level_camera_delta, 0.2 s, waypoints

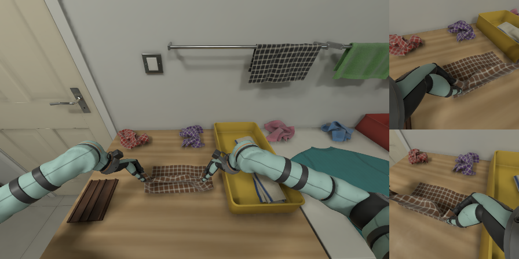R 35 467 300, -62 72 -33, 0 42 91, 0, tips 11 35 105, 18 40 105, 3 39 105. L -189 465 299, 62 72 -32, 0 -42 -91, 0, tips 12 -35 105, 18 -42 106, 4 -37 104. Base. Head 0 30. Camera 560, 0 62 78, 100 0 0

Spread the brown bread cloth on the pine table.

R500517484495500500500t504526487i497485492m502491495 L500517485495500500500t503473487i497519490m500507496 B500500500
